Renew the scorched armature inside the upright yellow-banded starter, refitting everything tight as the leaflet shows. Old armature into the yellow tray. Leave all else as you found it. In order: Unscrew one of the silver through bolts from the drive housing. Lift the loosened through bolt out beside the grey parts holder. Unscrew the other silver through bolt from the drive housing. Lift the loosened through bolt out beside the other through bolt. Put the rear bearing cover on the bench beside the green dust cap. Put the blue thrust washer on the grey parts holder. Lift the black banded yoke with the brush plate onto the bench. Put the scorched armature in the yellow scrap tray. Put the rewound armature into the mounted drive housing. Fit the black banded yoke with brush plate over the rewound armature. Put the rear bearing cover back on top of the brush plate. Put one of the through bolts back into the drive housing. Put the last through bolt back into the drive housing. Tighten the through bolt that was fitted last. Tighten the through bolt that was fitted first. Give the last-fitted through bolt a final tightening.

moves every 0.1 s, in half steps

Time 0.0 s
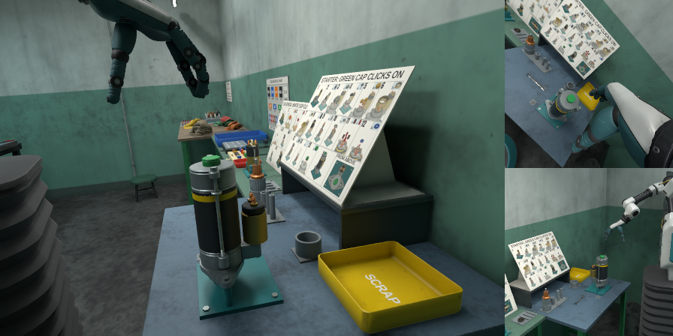C515 R467498363500600500590500544096t515488623i521606624m504606625r487607622l472604602e412411291

R499498504
hold
Ri501500500r500489501l500498501
Ri502500500m501500500r500458494l502476507
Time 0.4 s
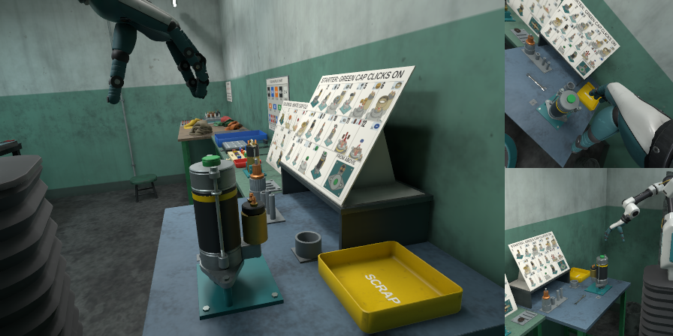C515 R467498363500600500590500544096t515488623i521606624m504606625r487604622l472604603e412411291

Ri502500500m502500500r502437467l506446496
Rm502500500r503451448l507440468
Rr502479458l505463455
Rl501490466
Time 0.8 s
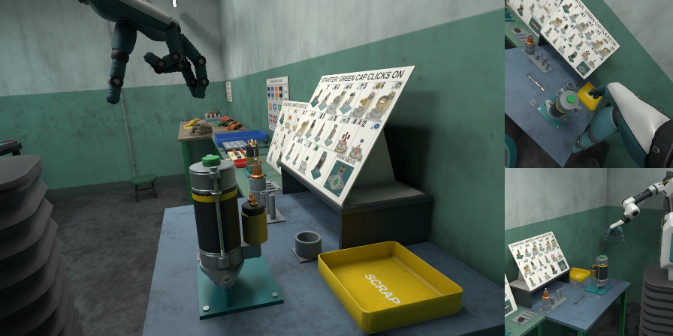C515 R467498363500600500590500544096t515488623i523606624m506606625r490540574l479538576e412411291

hold
Rr500500498l500502495
Rr500500498l500501497 B500503499
Rr500500498l501500498 B501511495
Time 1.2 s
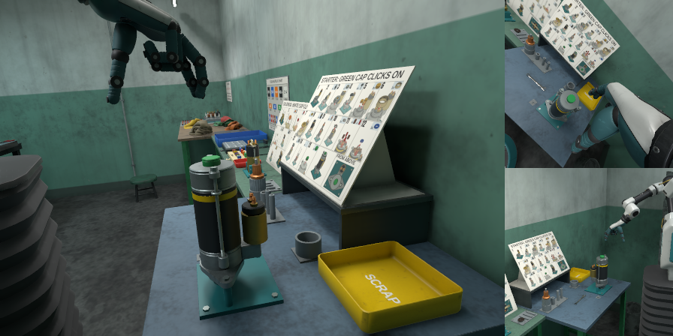C515 R467498363500600501590500544096t515488623i523606624m506606625r490540569l478539561e412411292

Rr500500498 B503522490
Rr500500498 B505533486
B506542482
Rr500501499 B507551478
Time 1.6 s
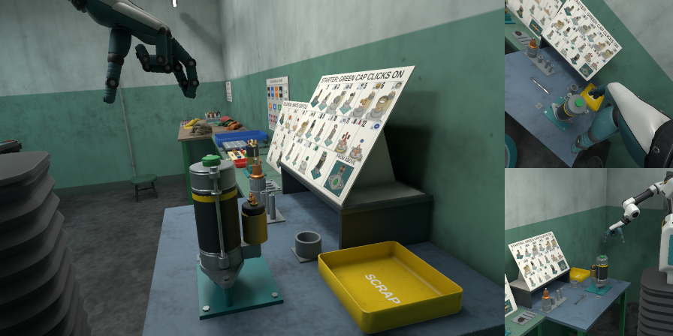C515 R461498373500600500592500539096t515488623i523606624m506606625r490539567l479539560e404409304

B508558475
R502498501 B510564473
B510566472
B510567471
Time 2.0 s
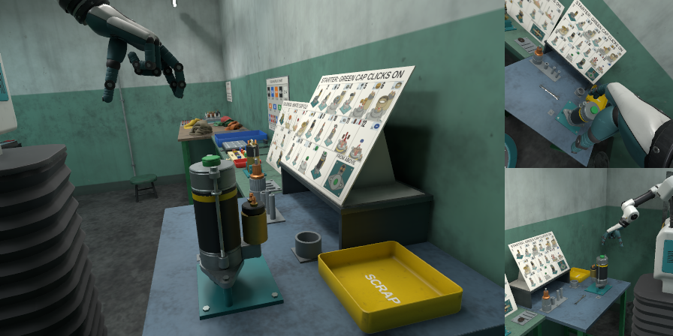C515 R453498389500600500594500533096t515488623i523606624m506606625r490540567l479539560e391410324

B510566471
B510564472
B508559475
B507554477
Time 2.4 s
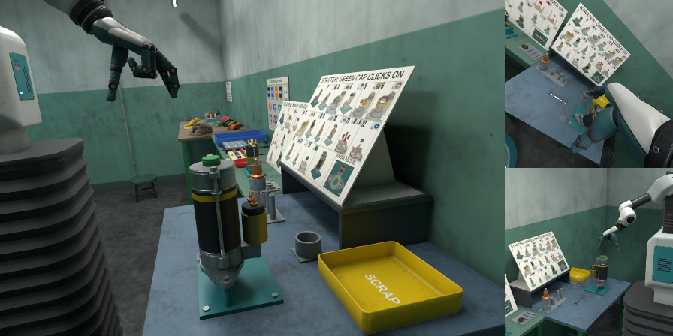C515 R445498409500600500597500524096t515488623i523606624m506606625r490540567l479539560e379411347

B507546480
B505536484
B503526489
B502515494
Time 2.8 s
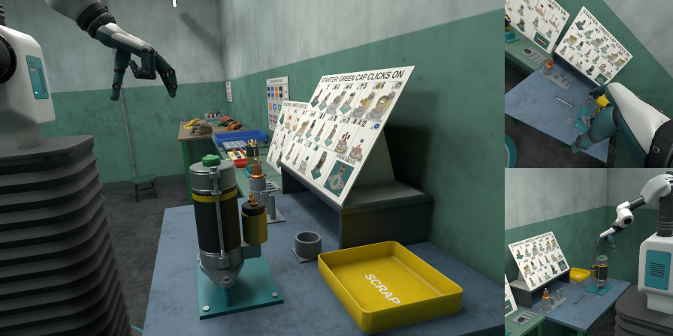C515 R442498420500600500598500520096t515488623i523606624m506606625r490540567l479539560e372412361

hold
hold
hold
hold
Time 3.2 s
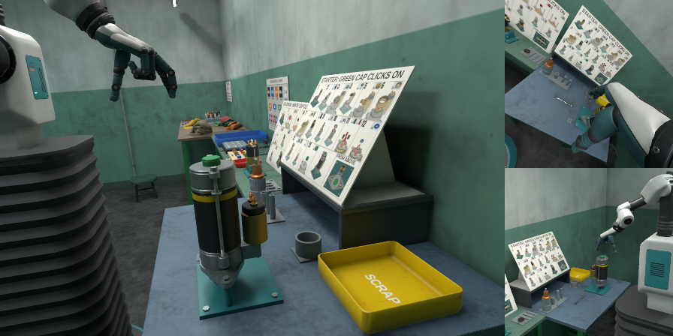C515 R442498418500600501598500520096t515488623i523606624m506606625r490540567l479539560e372412362

hold
hold
hold
hold
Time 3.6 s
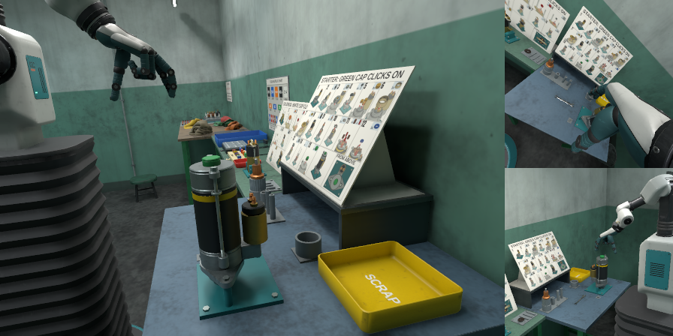C515 R442498420500600500598500520096t515488623i523606624m506606625r490540567l479539560e372411364

hold
hold
hold
R499490504e500498494
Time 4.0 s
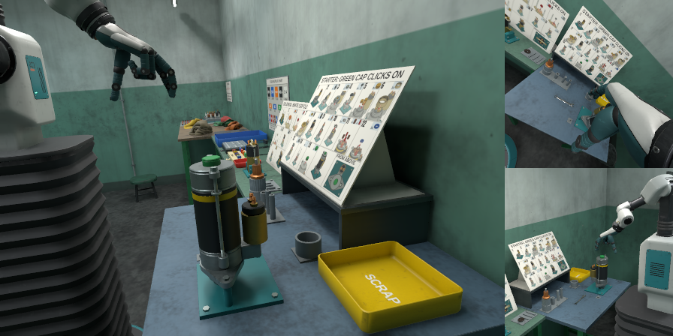C515 R442498419500600500598500520096t515488623i523606624m506606625r490540567l479539560e372411363

R499474504e498482493
R499456504e498466493
R499446504e497460492
R500446503e497460492
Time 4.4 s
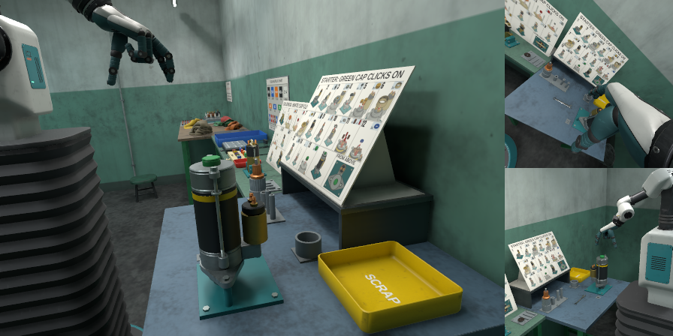C515 R442489420500600500598500520096t515488623i523606624m506606625r490540567l479539560e371404364

R500454503e499462492
R500458503e502462494
R500470503e508464497
R500484503e510478495
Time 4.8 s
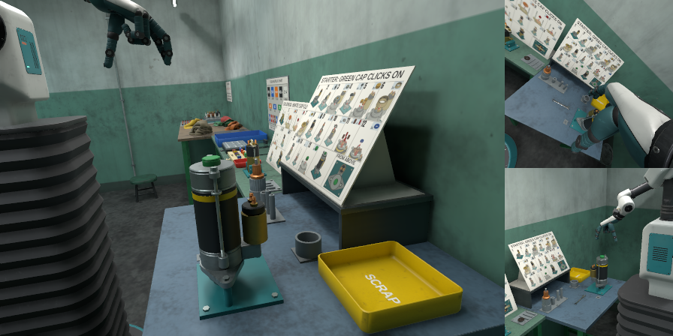C515 R442481419500600500598500520096t515488623i523606624m506606625r490540567l479539560e371394364

hold
hold
hold
hold
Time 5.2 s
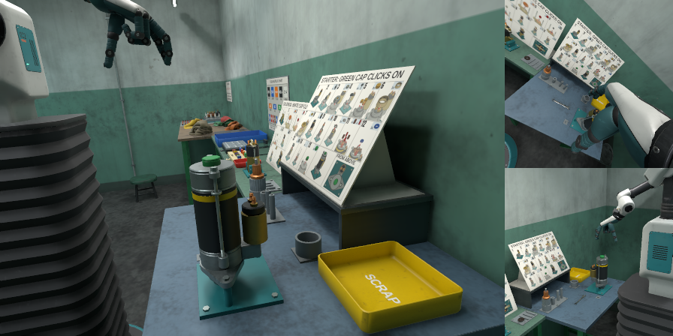C515 R442481419500600500598500520096t515488623i523606624m506606625r490540567l479539560e372393365

hold
R500496506
R500496506503502500500
R501496508506506502500
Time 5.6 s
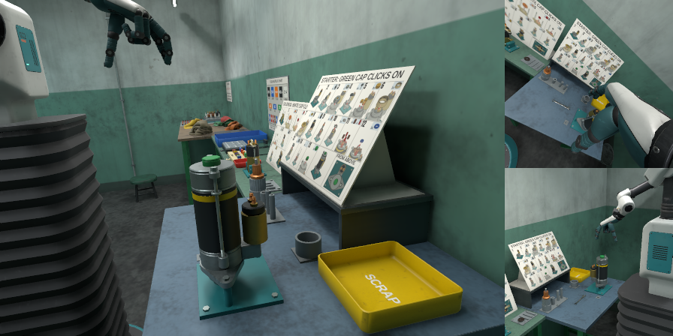C515 R442481420500600502598500519096t515488623i523606624m506606625r490540567l479539560e372393365

R501496511512510505500
R501494514515512505500
R501492517519514506500
R501490520523518507500
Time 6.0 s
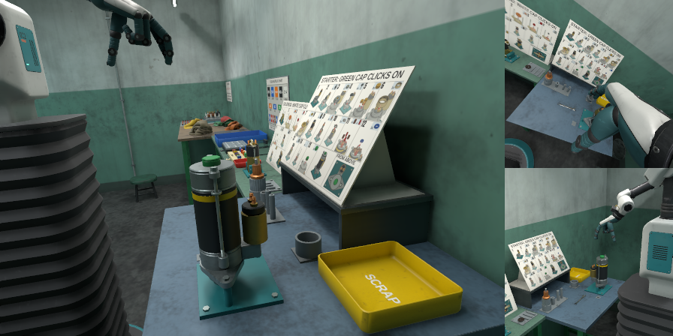C515 R442480422497599512599502511096t515488623i523606624m506606625r490540567l479539560e372394363

R502490523528522508500
R505488525532526509500
R506486526535528512500
R505482528538530514500
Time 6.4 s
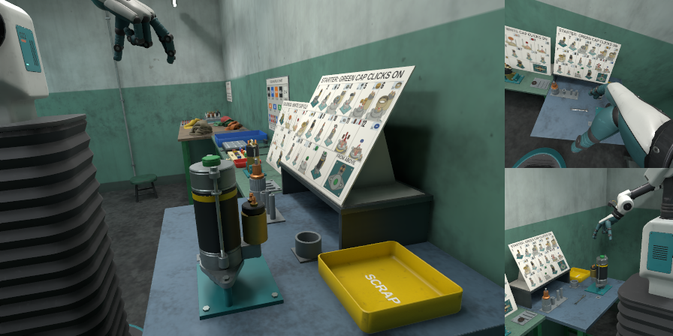C515 R443478428494592538599510492096t515488623i523606624m506606625r490540567l479539560e373398360

R508480528541534517500
R511476528544538519500
R513474527547538522500
R515470526551540523500
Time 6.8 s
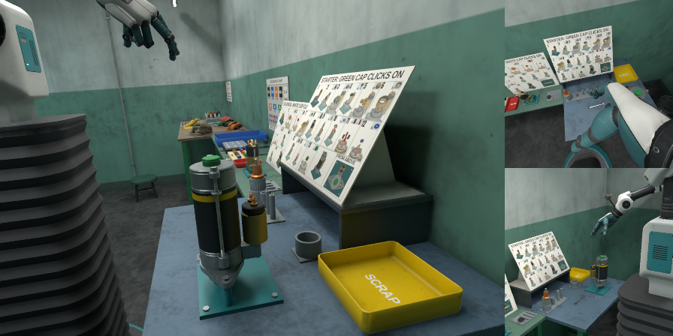C515 R446473435496574567591530472096t515488623i523606624m506606625r490540567l479539560e374402356

R517468523556544527500
R521464518558546531500
R524462515558546534500
R528460511561546537500
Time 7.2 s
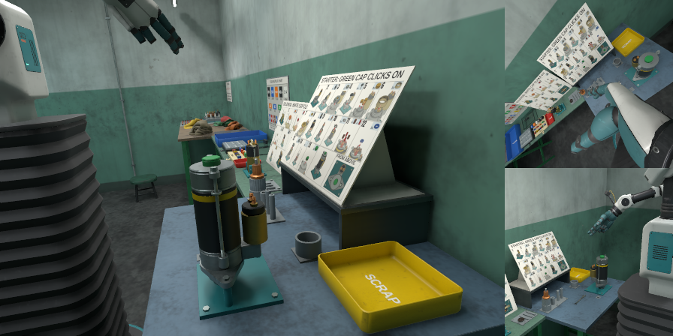C515 R451464438510540591568564464096t515488623i523606624m506606625r490540567l479539560e375410350

R530460508564548539500
R533462499566548543500
R535462493567548548500
R537464487569546552500
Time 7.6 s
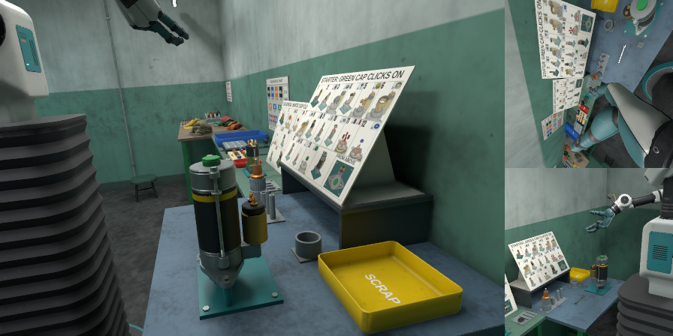C515 R459455437537502593532594486096t515488623i523606624m506606625r490540567l479539560e375420345

R538468480571546556500
R539472476572546557500
R539476470575544560500
R540484466577542564500
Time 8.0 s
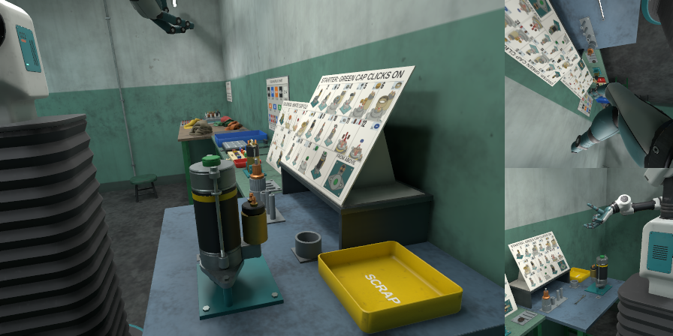C515 R468449430569480570492593535096t515488623i523606624m506606625r490540567l479539560e376431341

R538488462579540568500
R538494459582538568500
R538498456584534568500
R540502450589534571500
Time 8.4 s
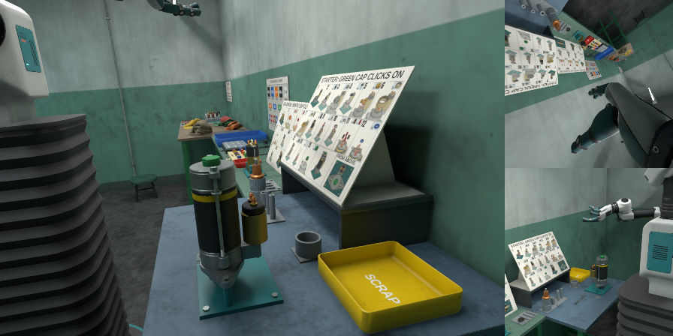C515 R478449419592490537471544585096t515488623i523606624m506606625r490540567l479539560e376445338

R546506444595536574500
R552512434605540575500
R557526422613542577500
R558542415615544575500
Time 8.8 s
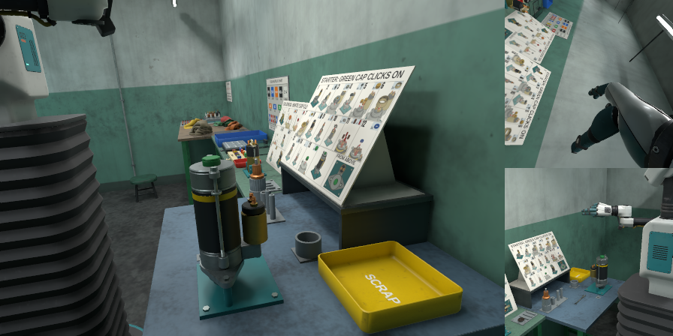C515 R489455402595526515497459591096t515488623i523606624m506606625r490540567l479539560e375461338

R556562414613546577500
R547584424609542576500
R537604439605540577500
R528614453596540575500
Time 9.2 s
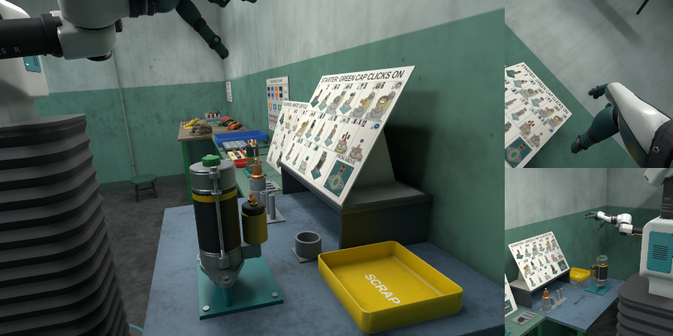C515 R497476387574562525555422531096t515488623i523606624m506606625r490540567l479539560e374480341

R520608464576538565500
R516592469551536552500
R512570468526534541500
R510552464507534532500
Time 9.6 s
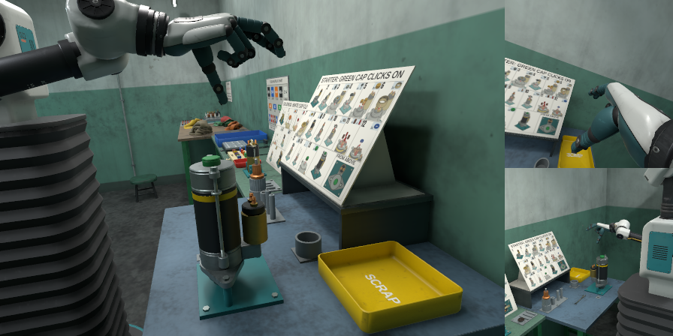C515 R499495380557576532582444489096t515488623i523606624m506606625r490540567l479539560e376494349

R507538461493532526500
R504530461489530525500
R500526463489528525500
R496522468490526523500
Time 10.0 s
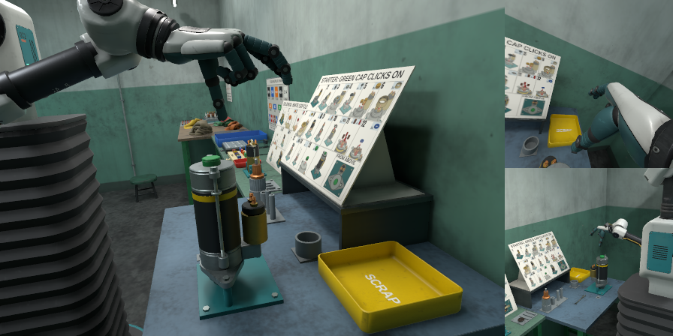C515 R500502371547587516587458474096t515488623i523606624m506606625r490540567l479539560e382502356

R491522471492526522500
R487520475493526523500
R484516481496524523500
R485514487496522523500
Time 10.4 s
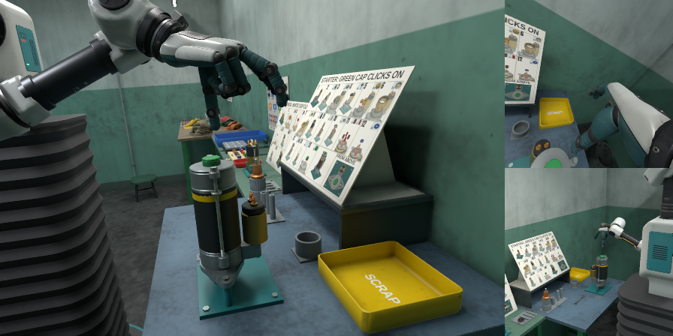C515 R497507365534594505587471460096t515488623i523606624m506606625r490540567l479539560e387506362

R482512490496520523500
R480510493497518521500
R480508496497518519500
R480506499498516517500
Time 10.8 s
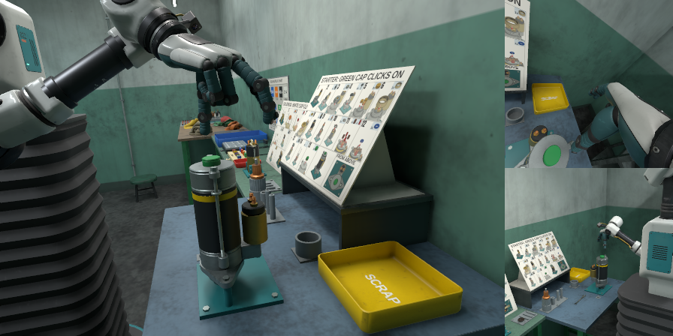C515 R493511363520598500584483448096t515488623i523606624m506606625r490540567l479539560e393508369

R479504503500514516500
R479502503500514516500
R480502504500512516500
R483500507501510514500
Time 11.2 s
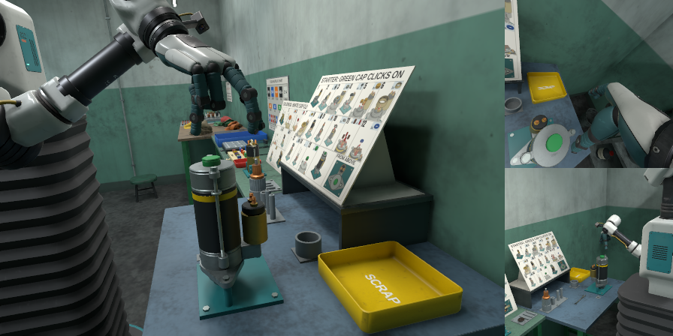C515 R488512363508600499580493441096t515488623i523606624m506606625r490540567l479539560e396509374

R483500507501508511500
R486498507501508508500
R488498505501506508500
R490496505502504507500
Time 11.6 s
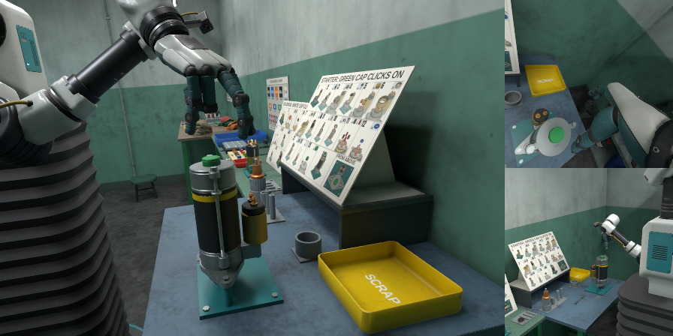C515 R486512364502600500577499437096t515488623i523606624m506606625r490540567l479539560e399510377

R492496506500504506500
R493496505
hold
hold
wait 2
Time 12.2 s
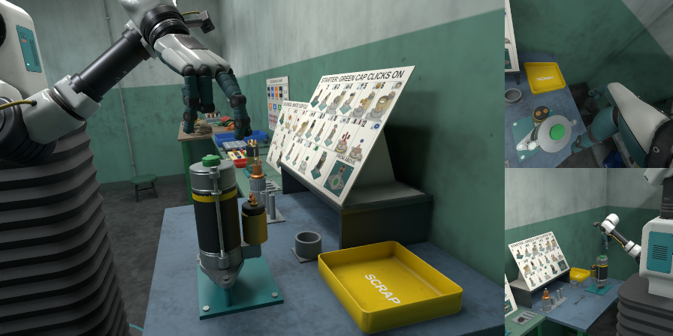C515 R485512365500600500576500435096t515488623i523606624m506606625r490540567l479539560e400510378

hold
R496494505
R496492505
hold
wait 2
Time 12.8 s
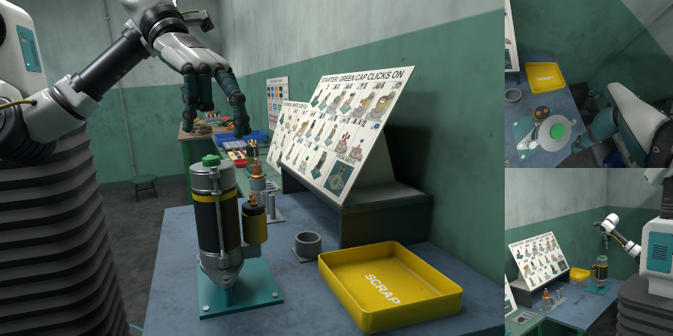C515 R485512365500600500576500435096t515488623i523606624m506606625r490540567l479539560e400510378

R497504500t500511501i500485501m500488500
R496512499
R494518500t500513501i500488500m500488500
R496516502t500512500i501489500m500488500
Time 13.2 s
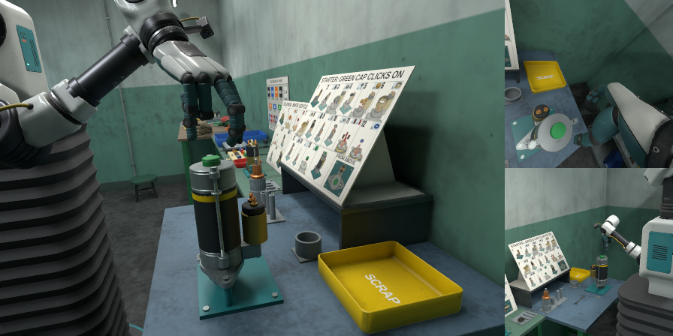C515 R484515365500600500576500435075t515501625i523589625m506593625r490540567l479539560e398511378

R496516502t500512500i501488500m500488500
R494516500t500511500i500488500m500488500
R494516500t500511500i500488500m500488500
R497514500t500510500i500495500m500488500
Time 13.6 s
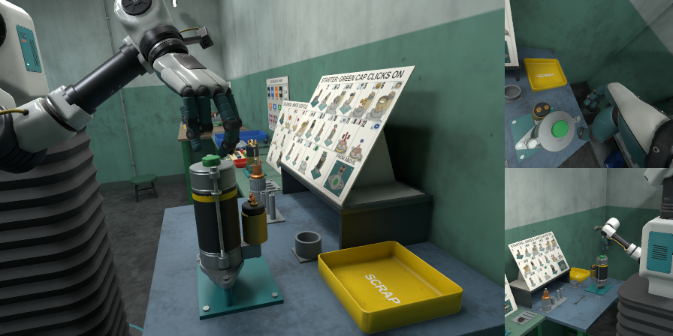C515 R484519364500600500576500435048t515514625i524575626m506578625r490540567l479539560e396512377

R497516500t500510500i500494500m500495500
R496514502t500503500m500495500
R496508502t500503500
Rt500503499i500498499m500497499r500500499l500500499
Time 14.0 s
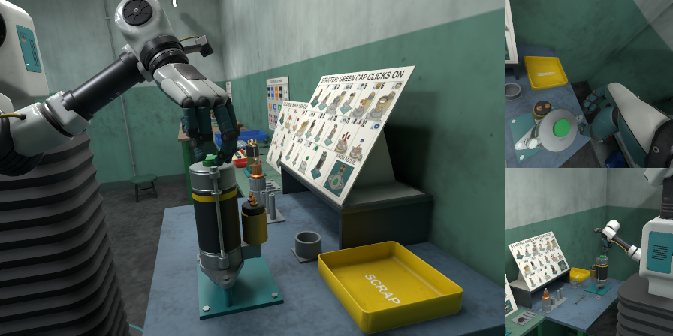C515 R483522364500600500576500435032t515522625i524569626m506570625r490540567l479539560e394513377

Rt501511498i499495499m500495498r500500497l500501498
Rt500502500i500499500m500498500r500500499l500501500
Rt500506499i500497500m500497500r500500499l500500499
Rt499496501i500503501m500503501r500500501l500500501
Rr500500501
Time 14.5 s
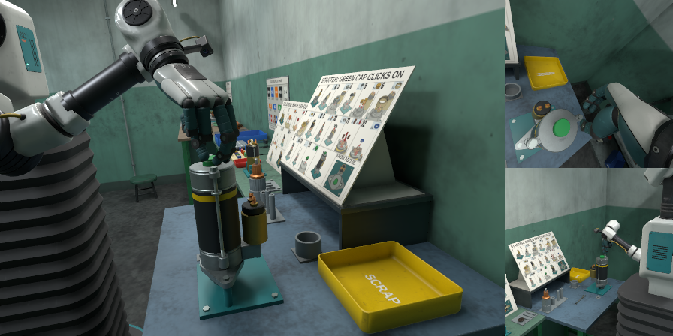C515 R483522364500600500576500435025t515527624i523568625m506568625r490540565l479539559e394513377

Ri500503500
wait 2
Rt500501500
R499500502t501508498i500497499m500497499r500500499
R497504503t500502500i500497500m500497500r500500501
R496508502t501508498i500497499m500496499r500500499l500500499
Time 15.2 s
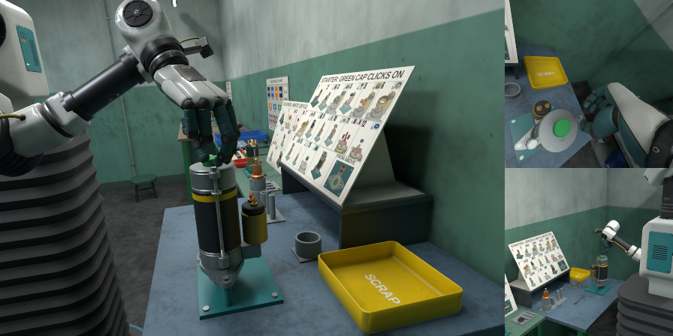C515 R484523364500600500576500435024t515529624i523568625m506568625r490540566l478540559e394513377

R496506502t501516495i499493498m500493497r500500497l500500497
R497506503t500501500i500499500m500499500r500501500l501500500
R497506503t500503499i500498500m500497499r500500499l501500499
R497508503t499489503i501503502m500504502r500500502l500500502
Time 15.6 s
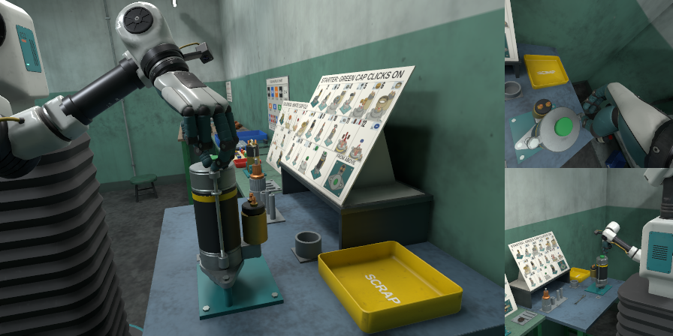C515 R483525364500600500576500435013t515536622i523564624m506563624r490541565l479540558e393514377

R496506502
R497506503
R499496502t500495501i500501500
hold
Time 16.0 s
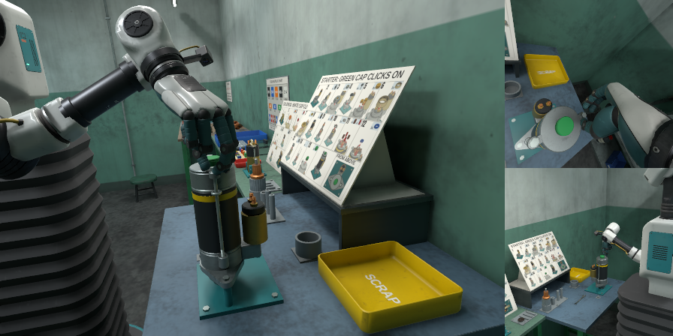C515 R483526364500600500576500435021t515530623i524566626m506567625r490540566l478539560e392515377

Rt500495501
Rt500498501
R497498503
hold
Rt500503500i500496500m500496500
R496498505t501507498i499496499m500497499l501500499
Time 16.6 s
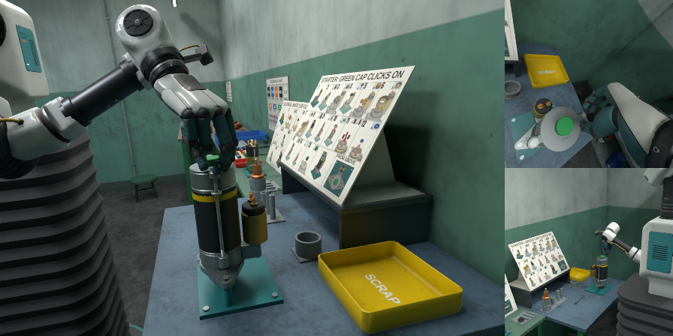C515 R483526364500600500576500435021t515529624i524564625m506565625r490540566l478540560e392514377

R498498506t502519494i499491497m500492497r500500497l501500498
R499498504t503527490i498487496m500488495l501500497
Rt502519493i499491497m500491497r500500497
Rt501509497i500497499m500498499r500500497l500500498
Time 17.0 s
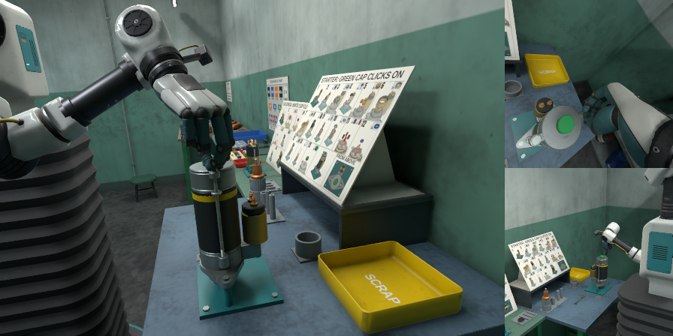C515 R483526365500600500576500435000t516545620i523556623m506554621r490540563l479540557e392515377

Rt500497502i500502501m500505503r500500497l500500498
Rt500495502m500505503r500500497l500500498
Rt500497501m500503502r500500497l501501498
R499500502500498500500l500501498
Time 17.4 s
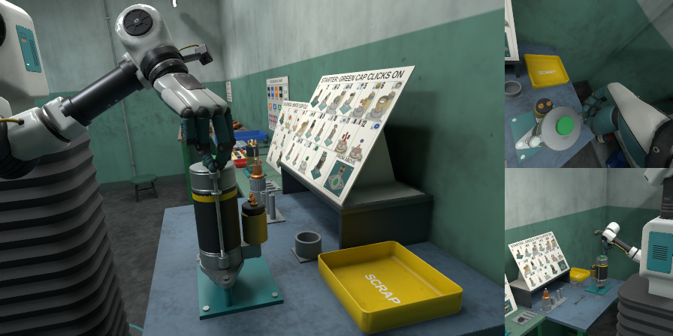C515 R483526365500600500576500436001t516543621i523558624m506559624r490540559l479540554e392515377

R497500503500476500500r500501497l500501498
R497500503500450500500l500500498
R497500500500456500500t501501501i500498500m500498500l500501498
Rr499501499
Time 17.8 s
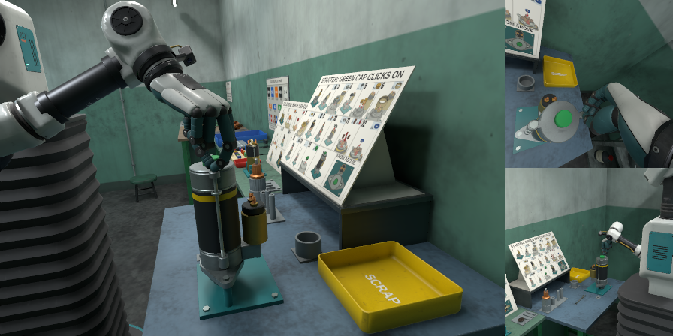C515 R483525364500600500590500457000t517544621i523558624m506558624r490541557l478541551e388511368

hold
R500498503t499497501r500502500l500500501
R500498503t499497501i500498500r500501502
Rr500500502l501499502
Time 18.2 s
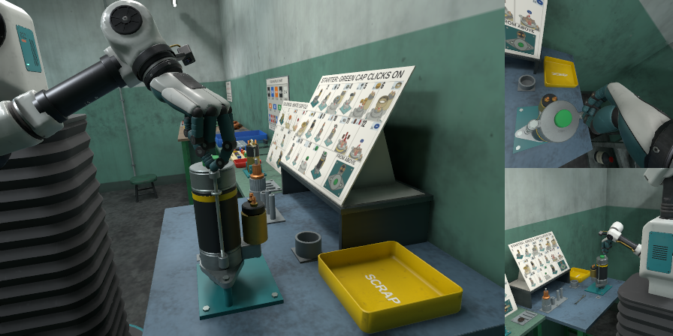C515 R483525364500600500590500457000t516543621i523557624m506557624r490542557l478541552e387511368

Rr500499502
hold
Rt499499501r500500501l500500501
R497498503498500499500t499497501r500500501
R499498504498502496500t499493502i501502500m500502501r500499503l501499503
R498498506498520496500t499489502i501505500m500505501r500498504l500499504
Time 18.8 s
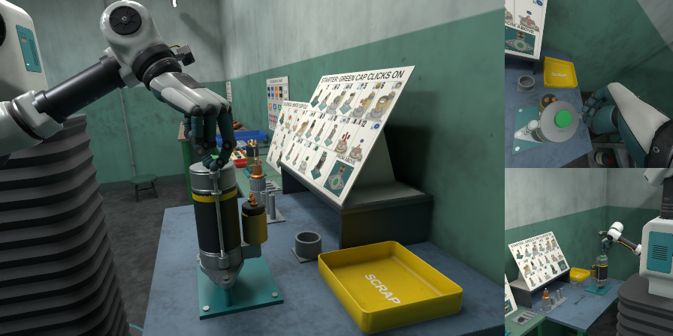C515 R483525365502600499590498456000t516542622i523557625m506557624r490541560l479540554e387511368

R496498505500544497500t499489502i501506501m500505501r500498504l500500503
R499498504501564498500t499491502i500504501r500499503l500500503
R502498504500576500500t500496501r500500502
R502496504500580500500t500499500
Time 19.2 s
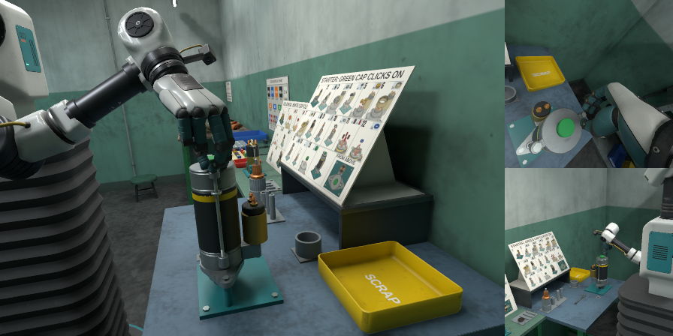C515 R483525365503600500570498429016t515531624i524562625m506562625r490539564l478540558e395516382

R500496503500580500500r500501501l500499501
R499496502500578500500
R497496503500578500500
R497496503501564498500
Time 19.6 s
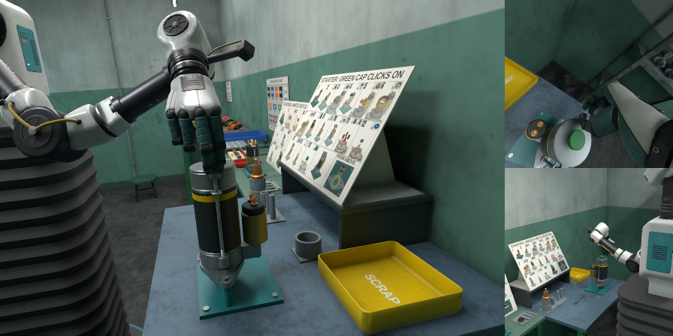C515 R483526365502600499513499401016t515531624i524563625m506562625r490540566l478539560e407513397

R497502503500542500500
R497502500500522500500
R497502500500510500500
hold
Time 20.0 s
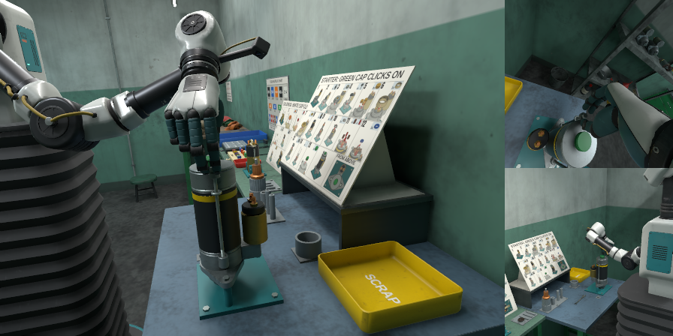C515 R483526365503600499492499400017t514531624i524563625m506562625r490540566l478539560e411510400

Rt501501501
Rt501500501i500498500m500499500
Rt501505500i500495500m500495500
Rt501506500i500495500
Rt501506500i500494500m500495500
